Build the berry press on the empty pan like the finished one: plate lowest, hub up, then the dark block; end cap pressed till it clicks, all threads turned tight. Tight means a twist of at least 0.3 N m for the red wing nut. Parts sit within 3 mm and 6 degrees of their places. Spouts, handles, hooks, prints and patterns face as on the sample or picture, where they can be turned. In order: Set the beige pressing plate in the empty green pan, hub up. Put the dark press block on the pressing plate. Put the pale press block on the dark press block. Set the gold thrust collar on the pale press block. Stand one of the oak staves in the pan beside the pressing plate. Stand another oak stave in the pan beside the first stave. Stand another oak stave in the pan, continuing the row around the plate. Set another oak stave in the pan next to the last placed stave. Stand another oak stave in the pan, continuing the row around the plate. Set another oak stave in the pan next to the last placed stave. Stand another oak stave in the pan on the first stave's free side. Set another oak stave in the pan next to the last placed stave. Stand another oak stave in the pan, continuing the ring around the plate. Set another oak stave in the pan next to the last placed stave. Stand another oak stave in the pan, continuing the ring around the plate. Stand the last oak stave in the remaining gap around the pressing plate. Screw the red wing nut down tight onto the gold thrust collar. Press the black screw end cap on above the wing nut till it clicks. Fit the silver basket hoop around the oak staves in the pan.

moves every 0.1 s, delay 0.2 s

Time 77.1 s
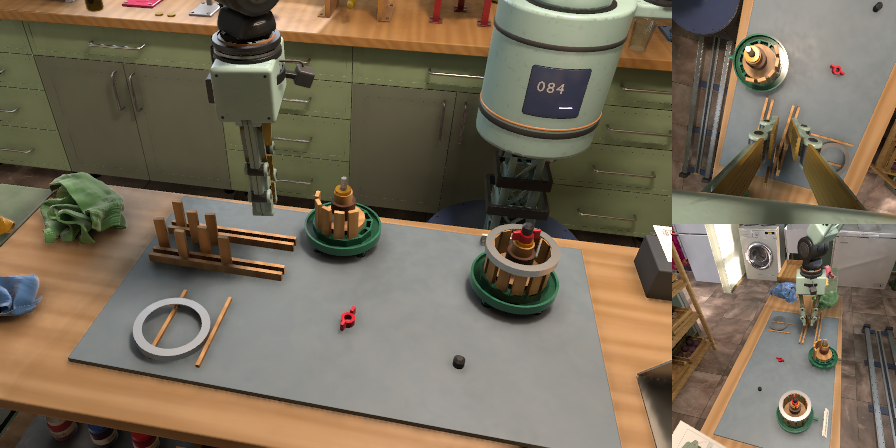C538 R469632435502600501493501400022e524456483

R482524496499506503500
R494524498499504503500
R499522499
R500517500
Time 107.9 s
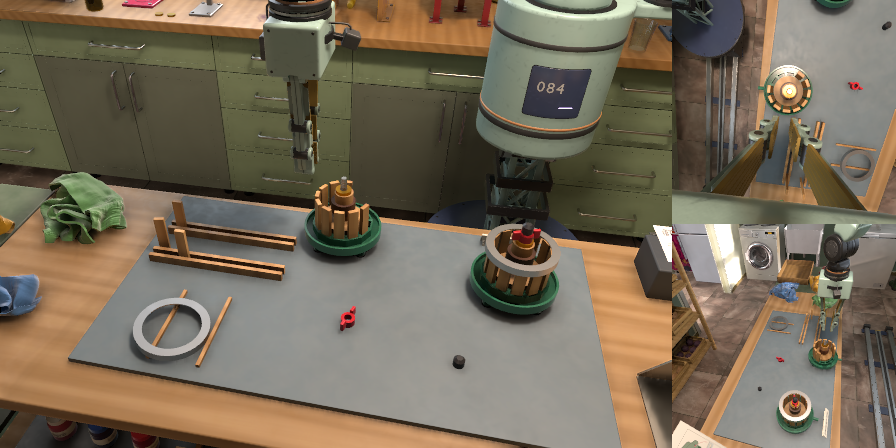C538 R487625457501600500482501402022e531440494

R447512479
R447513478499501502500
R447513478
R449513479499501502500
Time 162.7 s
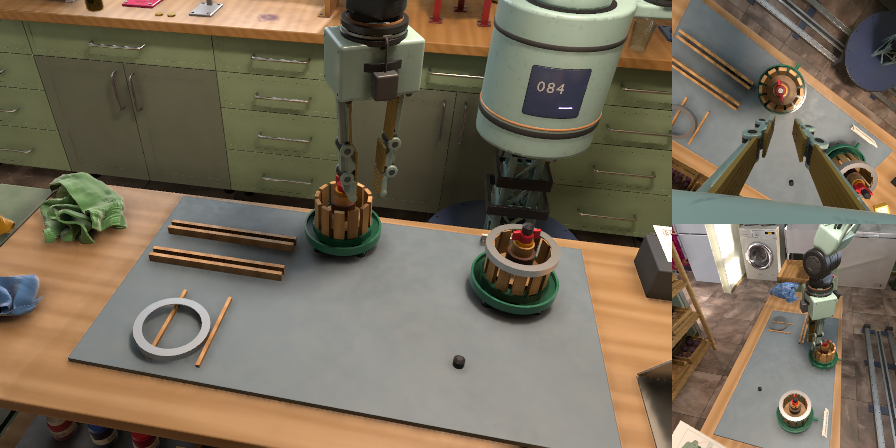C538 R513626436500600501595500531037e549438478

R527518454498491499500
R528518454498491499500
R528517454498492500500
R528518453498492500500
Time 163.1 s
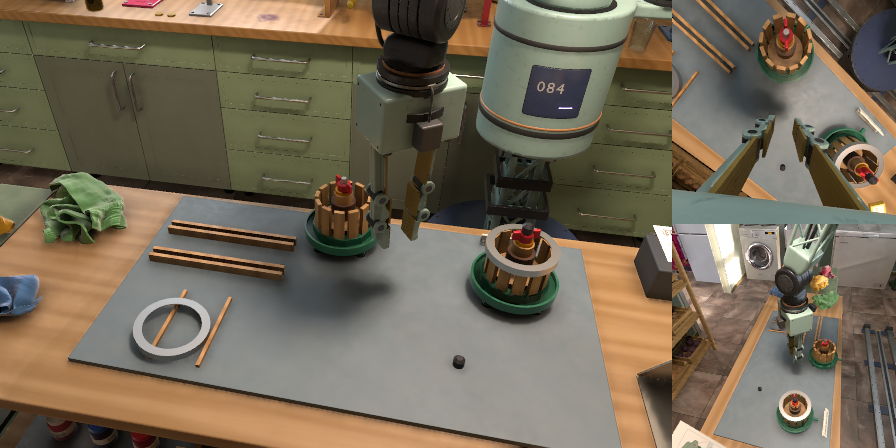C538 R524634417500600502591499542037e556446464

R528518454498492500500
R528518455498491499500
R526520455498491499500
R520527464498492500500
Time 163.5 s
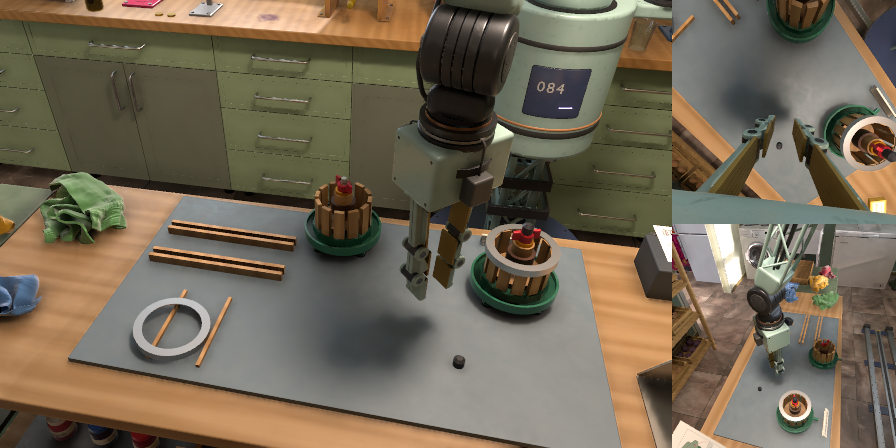C538 R536641398499600502585500553037e565455451

R515532475498493500500
R508532488498495499500
R502526496
R499518501
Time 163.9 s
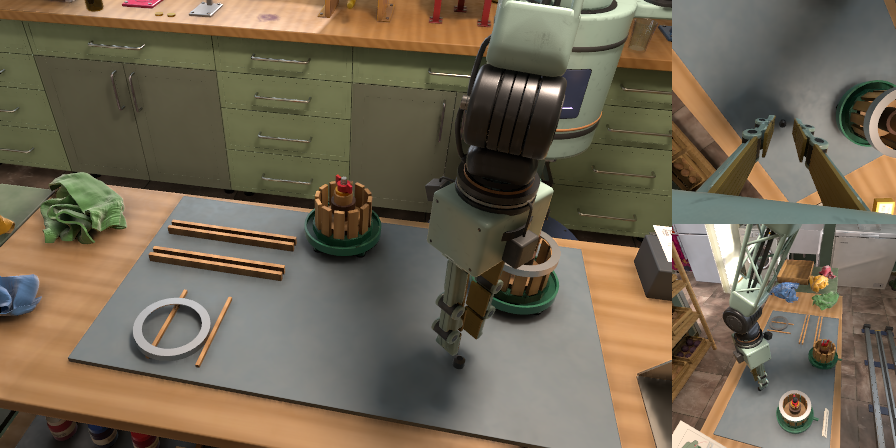C538 R545652383499600502578499562036e570468440

R499511501498500500500
hold
hold
R500500500
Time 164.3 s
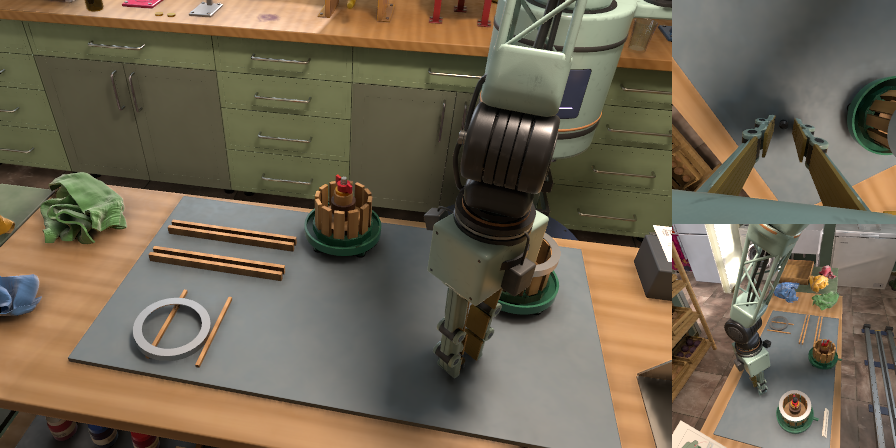C538 R546660382500600501577499564037e569474437

hold
R500501500500500500473
hold
hold
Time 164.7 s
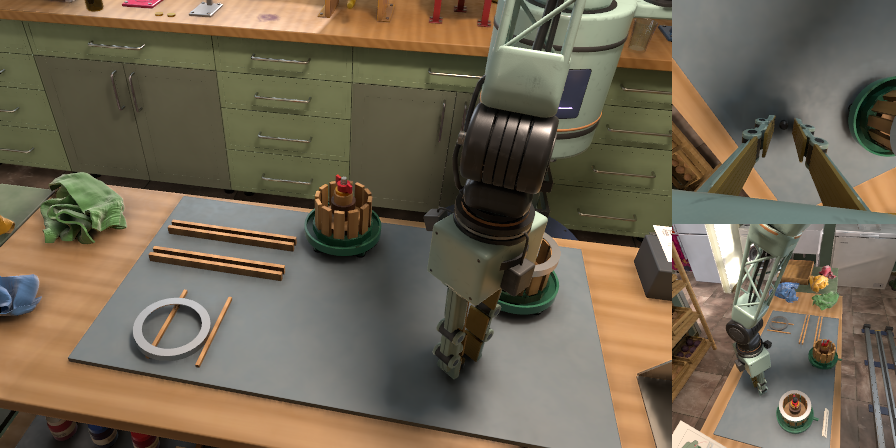C538 R546660382500600500577500564037e569474437

hold
hold
hold
hold
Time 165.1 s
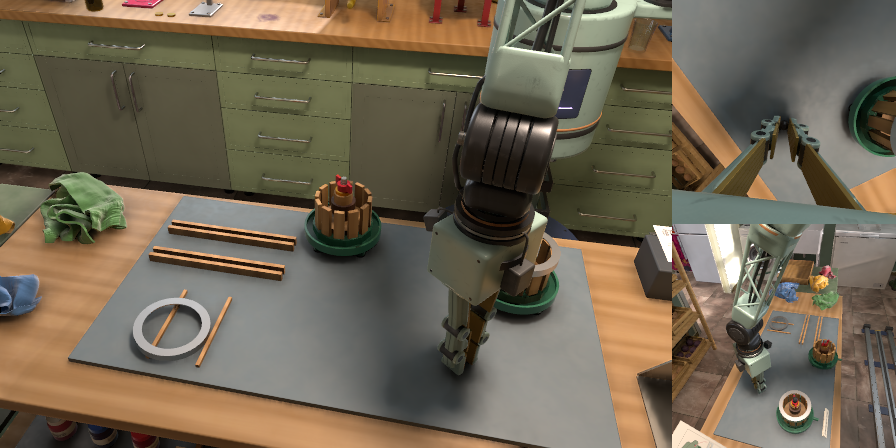C538 R546660382500600500577500564016e569474437

hold
R500499500
R500494500
R499487502
R494478509
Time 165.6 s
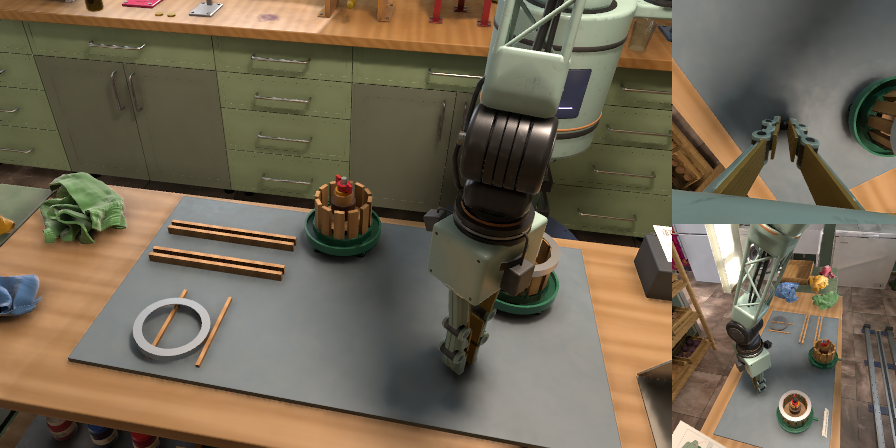C538 R546660382500600500577500564015e569474437

R489472518
R482472531
R477477539
R473481544
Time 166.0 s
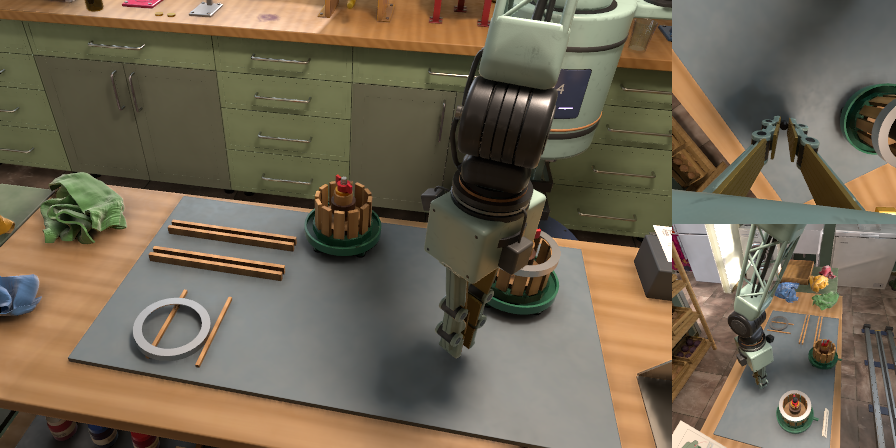C538 R543652386500600499577501564015e568466441

R473480544
R474480544
R474480543
R473480544
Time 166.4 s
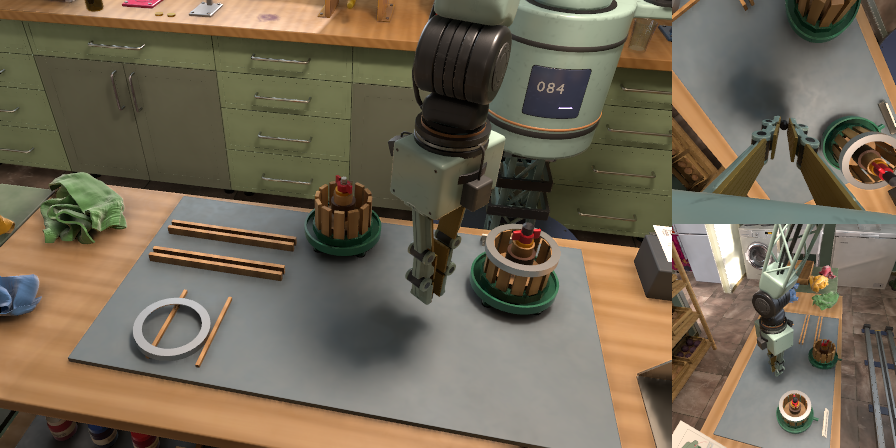C538 R534644401500600498577501564015e561455454

R473480545
R474480544
R474480543
R474480544
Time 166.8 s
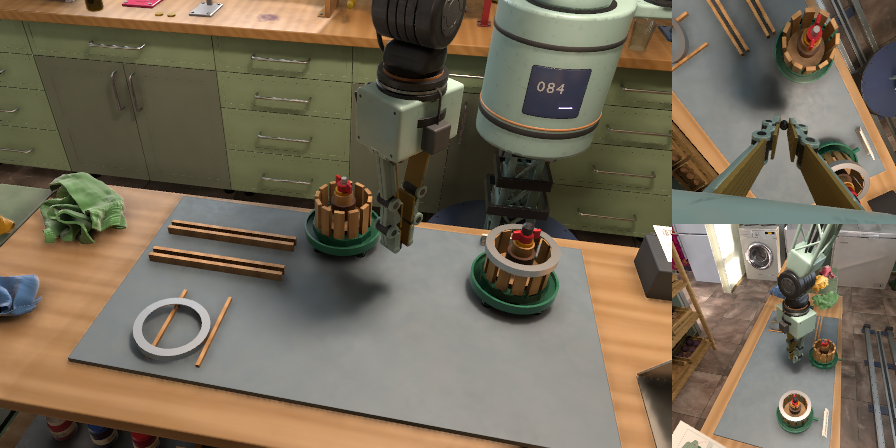C538 R522635421500600498577501564015e553445467

R474481544
R475482542
R477484538
R482493529
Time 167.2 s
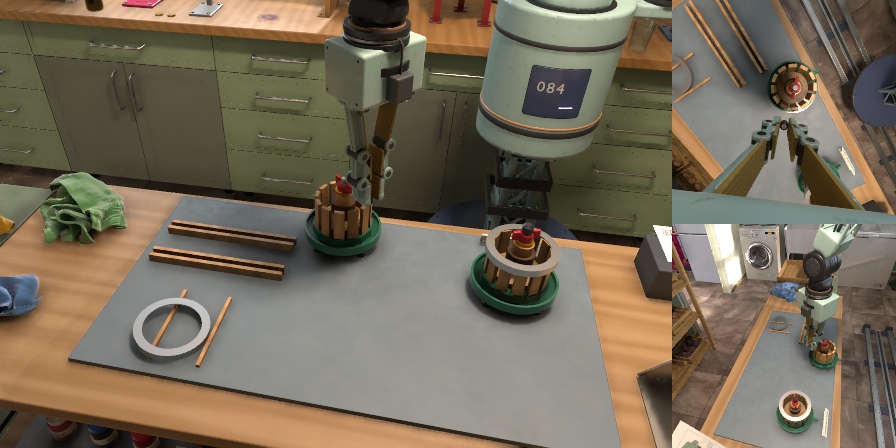C538 R512626439500600498577501564015e547437481

R487502519
R493508509
R498507503
R500504501
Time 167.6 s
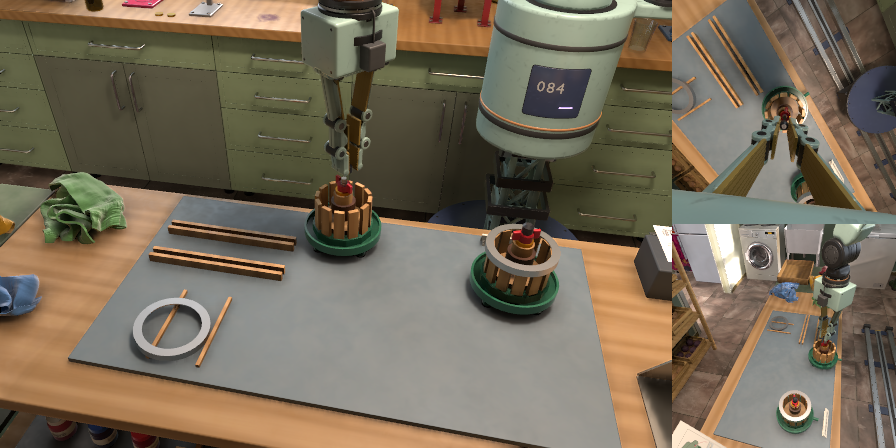C538 R504622452501600499577500564015e543433490

hold
hold
hold
hold
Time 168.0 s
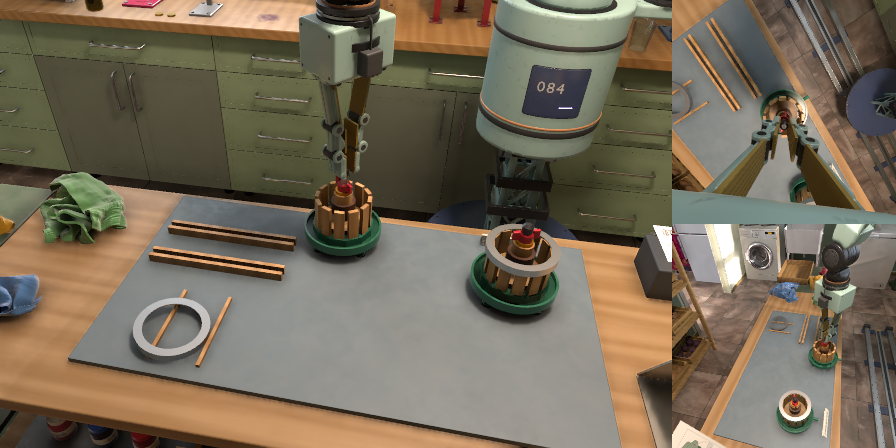C538 R503625453500600500577500564015e542435490

R499504500
R499508500
R499511500
R500510500
R500511500
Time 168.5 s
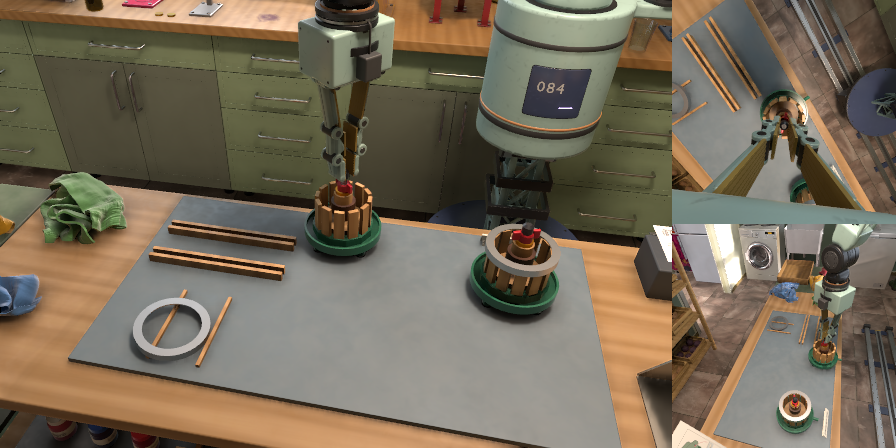C538 R503627453500600500577500564015e541436489

R500511500
R500514500
R500516500
R500517500
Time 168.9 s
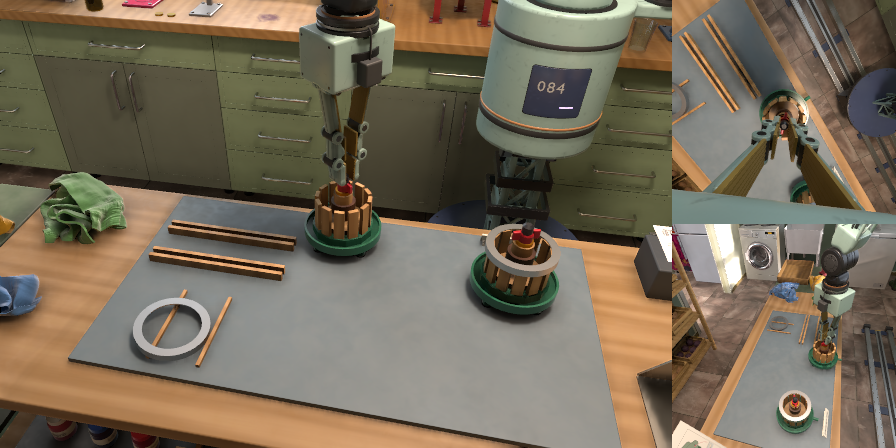C538 R503628453500600500577500564015e540437488

hold
hold
R500514500
R500511500
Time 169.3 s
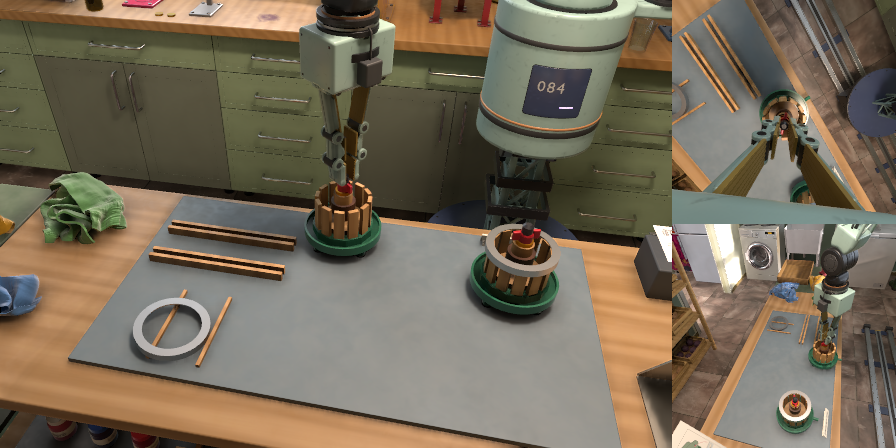C538 R503628453500600500577500564015e540437488

R500506500
R500502500
R500500500
R500498500
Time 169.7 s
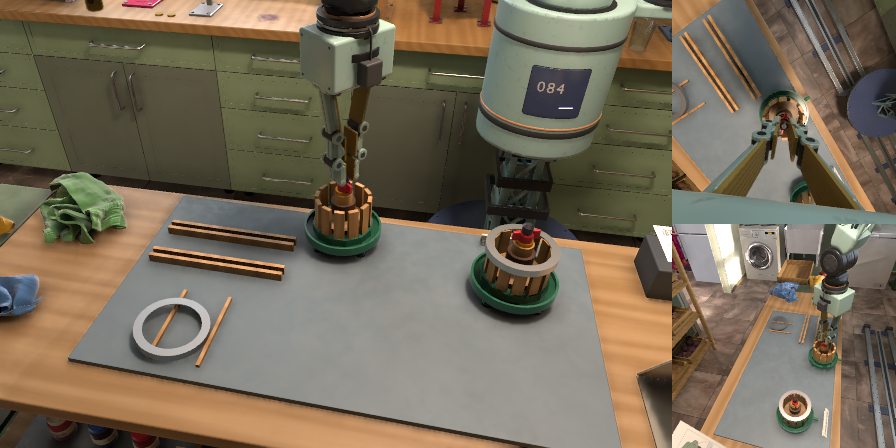C538 R503628453500600500577500564015e540437488

hold
hold
R500498500499500499512
hold
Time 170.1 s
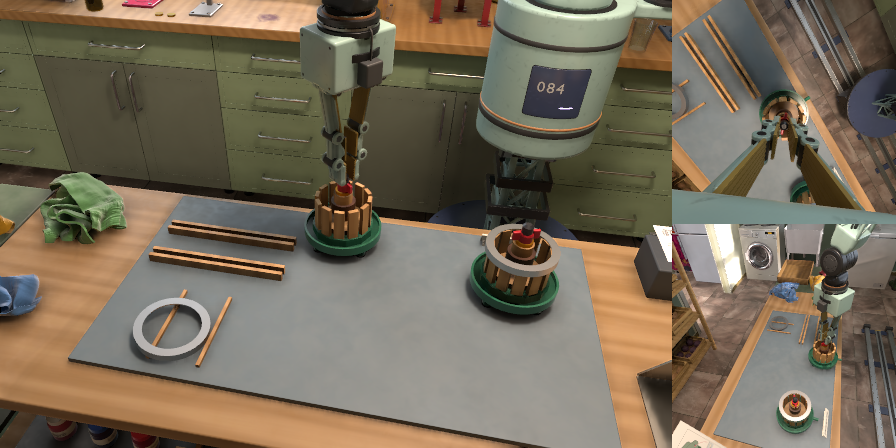C538 R503628453500600500577500564015e540437488

hold
hold
R500499500
R500494500
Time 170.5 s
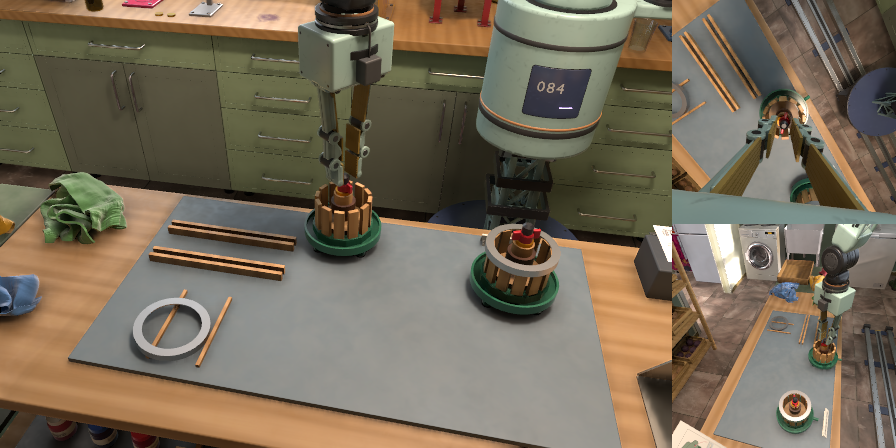C538 R503628453500600500577500564027e540437488

R499488500
R497479497500497501500
R493473494501494501540
R484479485501492501540
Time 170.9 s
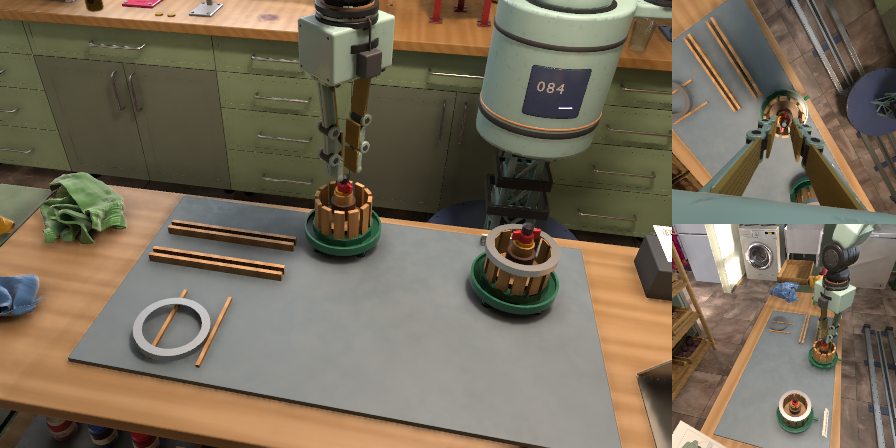C538 R503624453500600500577500564027e541435489

R473494476501492500540
R466508469501492500540
R463515467501491501540
R462517466501491502540
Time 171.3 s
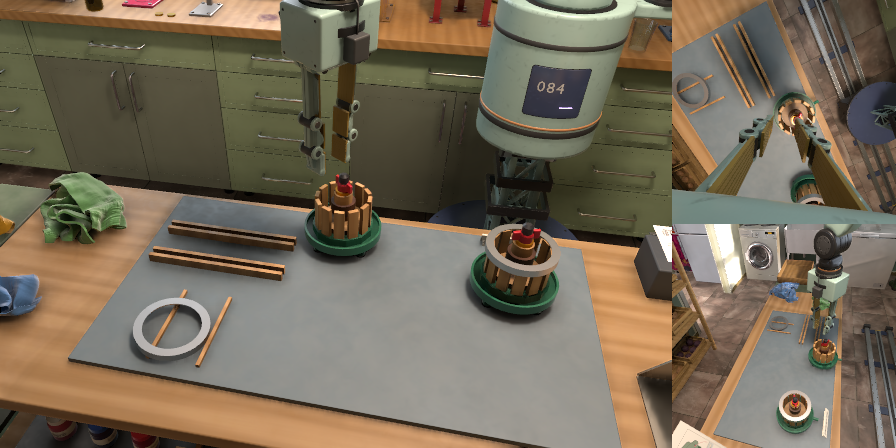C538 R495618446499600501569500572050e543433490

R461518465500491502540
R461517465499491503540
R461518465499491503540
R461518465499492503527
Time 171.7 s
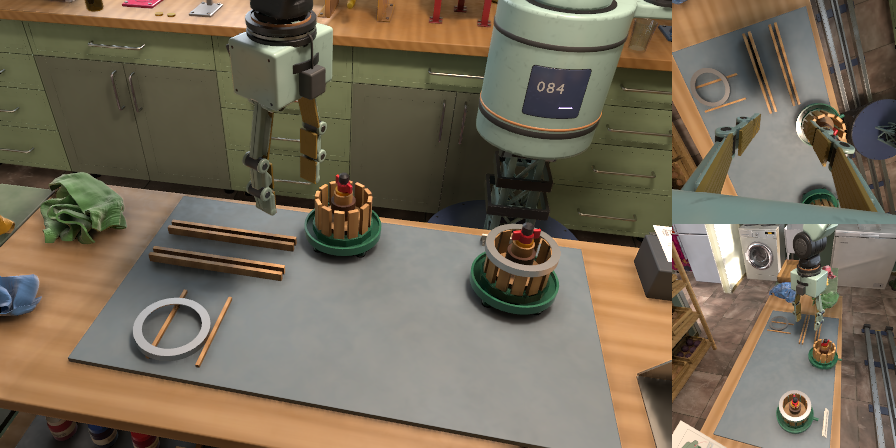C538 R479624432499600503559498581099e535446482

R461519465499492503500
R461518465499491503500
R461518464498491504500
R461518464498491504500
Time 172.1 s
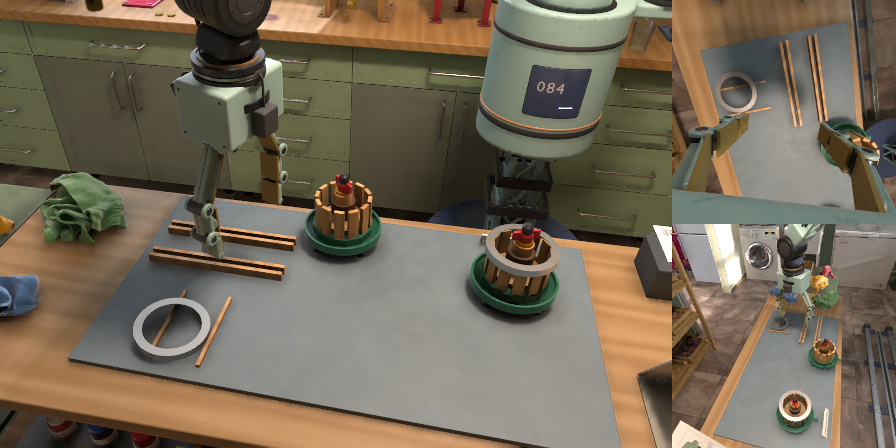C538 R463631418498600504549498587133e527462474

R462520466498491503500
R464525467499491503500
R467531471499490504500
R476539478498490504500
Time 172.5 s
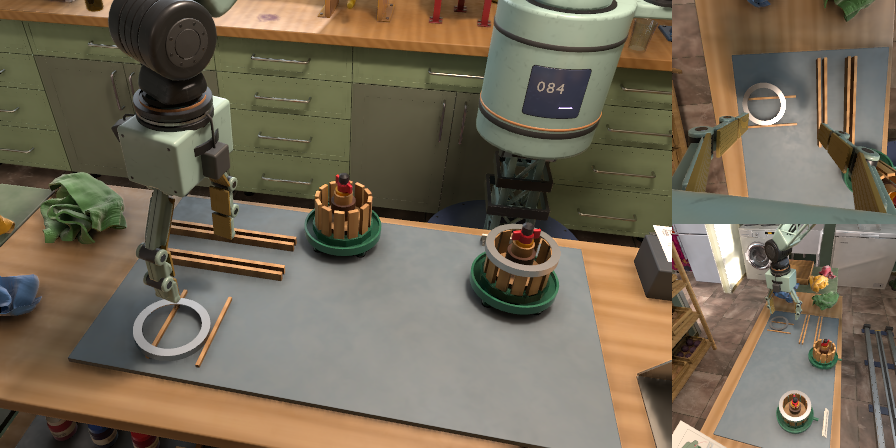C538 R448638404496600504537498593133e520480467

R485543486498491504500
R493538493498494504500
R498529496
R499518499498499502500
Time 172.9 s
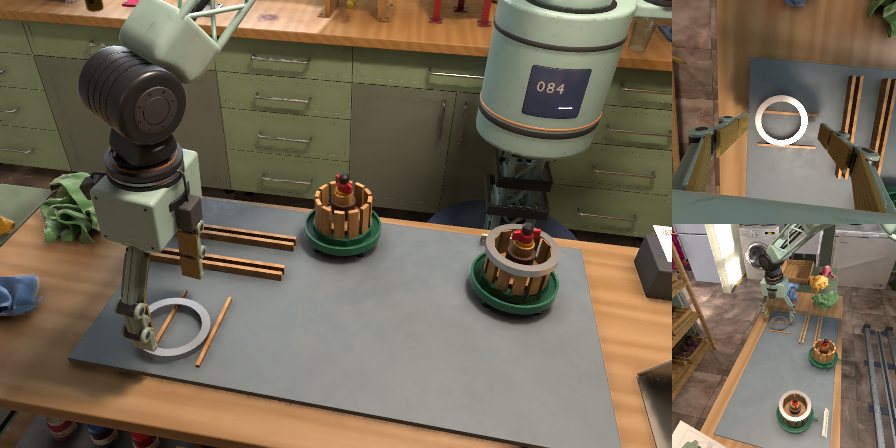C538 R439653396493600504525498597133e514501461

R499511500
R500505500
hold
hold
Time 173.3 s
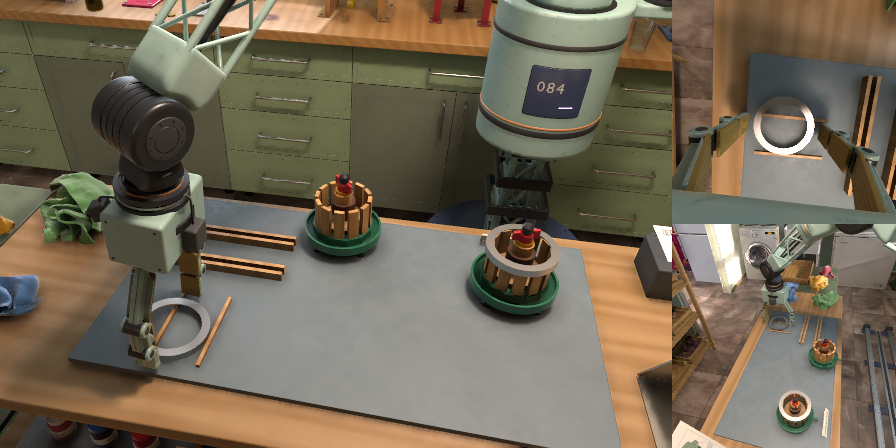C538 R438660395491600502523500597133e514506460

hold
R500501501500500500472
hold
R500500500
hold
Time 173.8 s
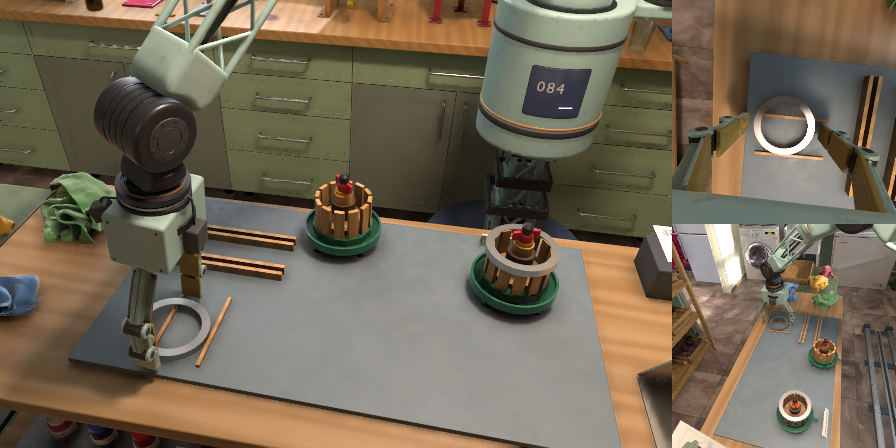C538 R438661395491600502523500597133e514506460

hold
hold
hold
hold
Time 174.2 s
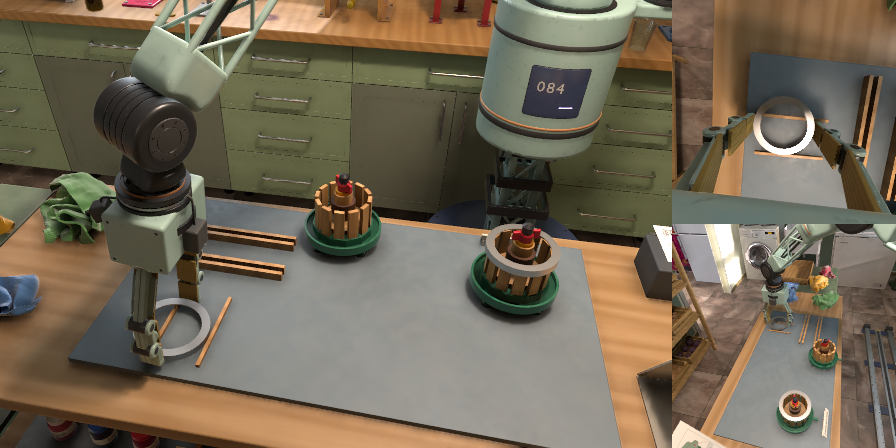C538 R438661395491600502523500597112e514506460

R500499500500500500490
R500494500
R501487501
R506475505
R513467511500500499500
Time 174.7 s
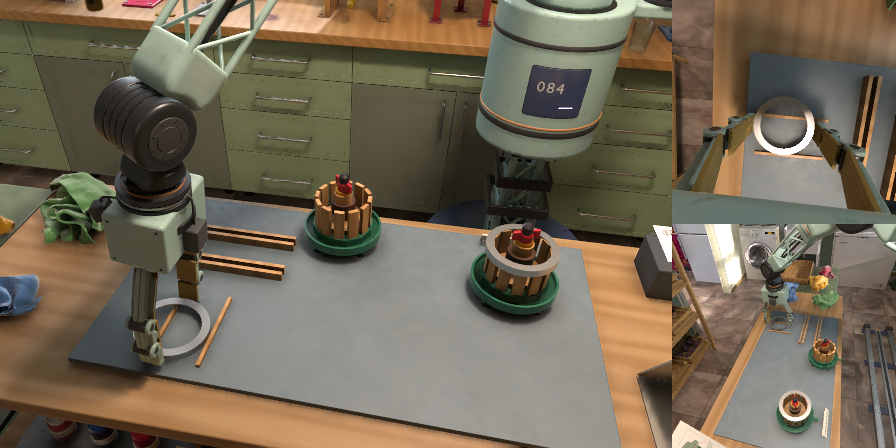C538 R438660395491600502523500597112e514505460

R524466522500500498500
R533472530
R538477534501500497500
R539477535
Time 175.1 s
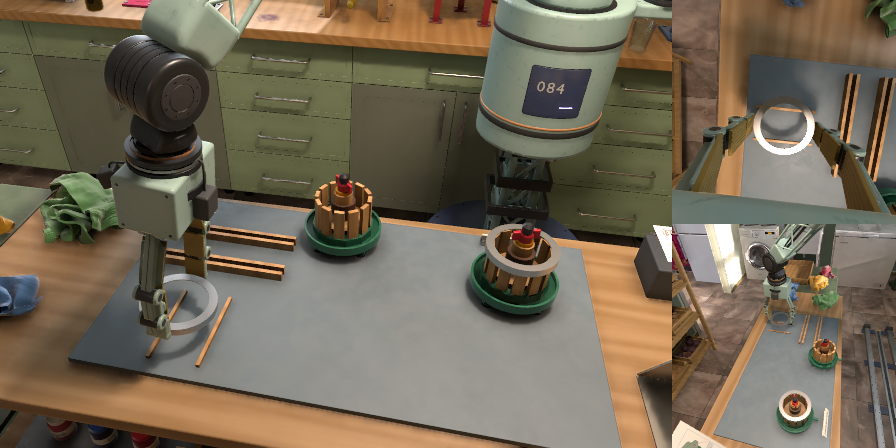C538 R443648400491600501523502597112e517490464

R538478535502501496500
R538477535502501496500
R538477534502500496500
R538478534502500496500
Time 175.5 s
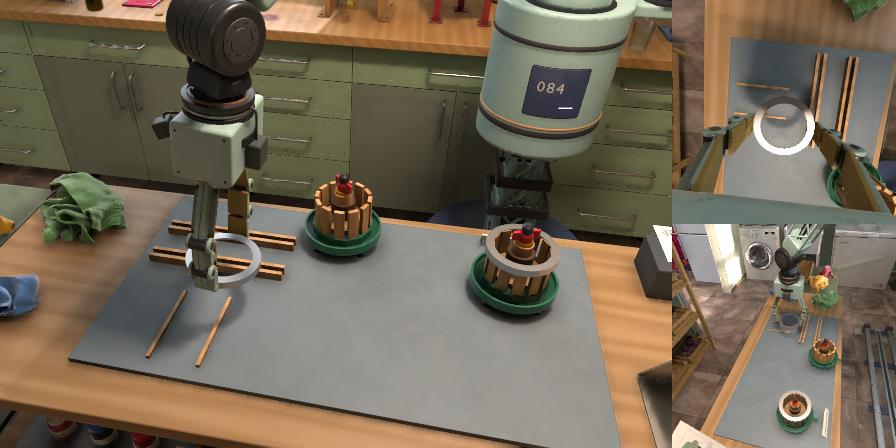C538 R459639414491600499523503597112e524468471

R538478535
R538477535502500496500
R538477535
R538478534
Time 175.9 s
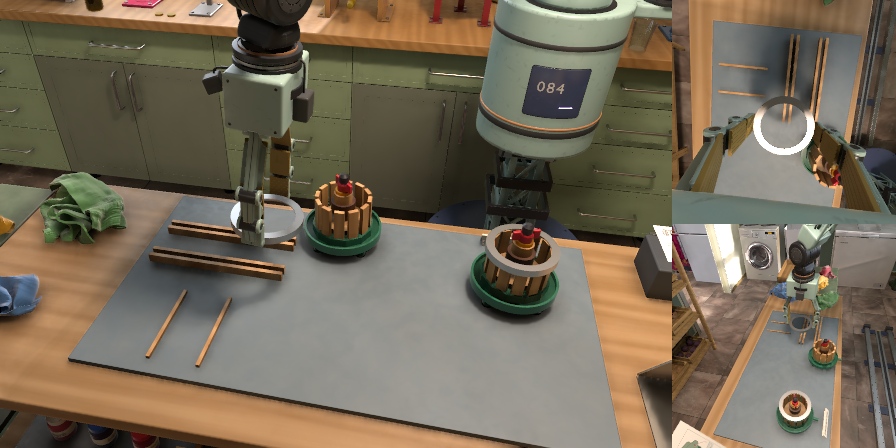C538 R475630428493600499523502597112e532451479

R538478534501500497500
R537480534501500496500
R533491531
R527506524
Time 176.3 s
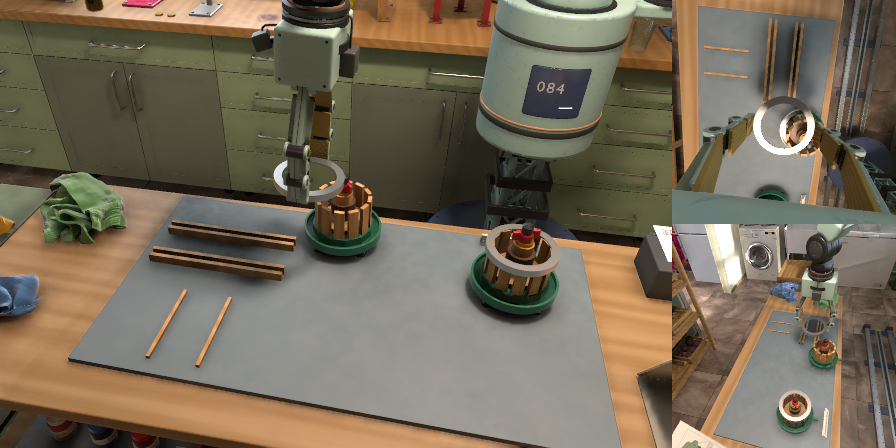C538 R491620442495600499523502597112e541436488

R516525515502501497500
R508538507
R502539502501500497500
R500530500
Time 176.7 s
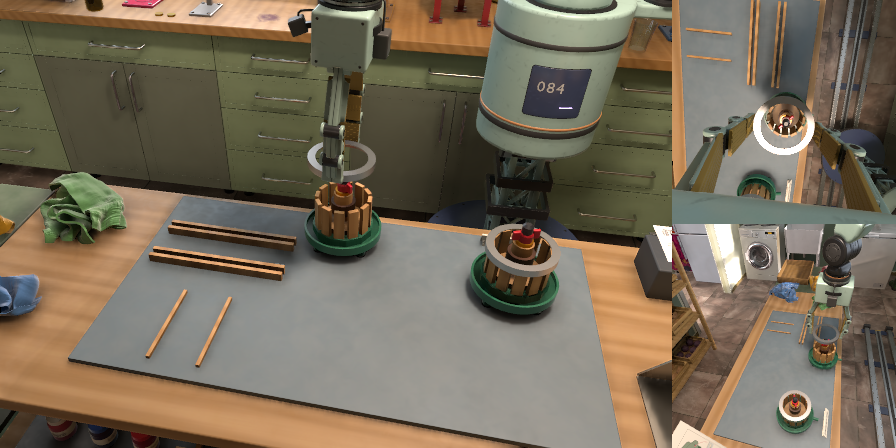C538 R502620452497600499523502597112e544432491

R500517501
R500511500
hold
hold
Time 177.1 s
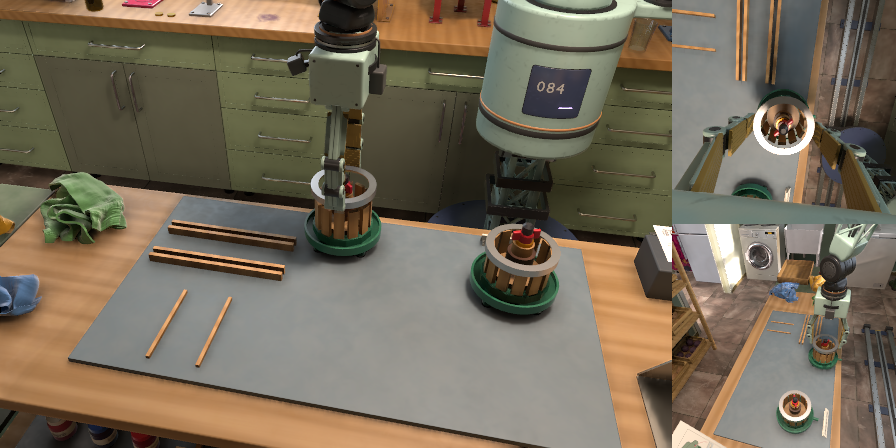C538 R503635453501600501523499597112e537442485

hold
hold
hold
R500503500
R500506500
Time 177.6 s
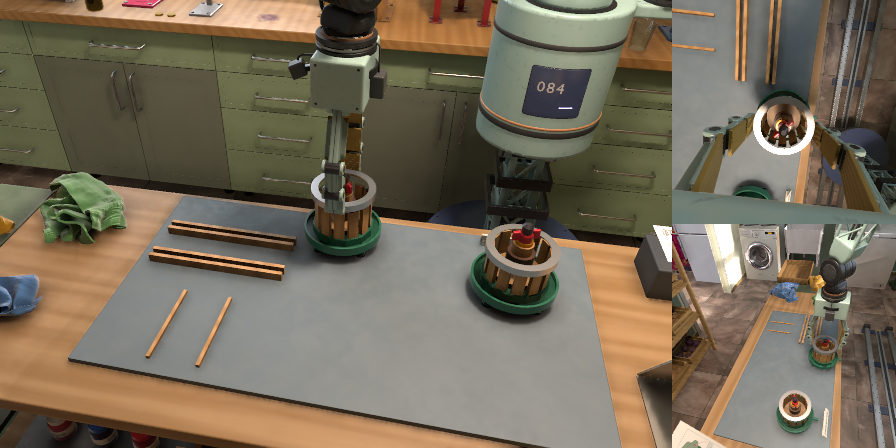C538 R503636453500600500523500597112e536442485

R500509499
R501509500
R500508500
R500505500
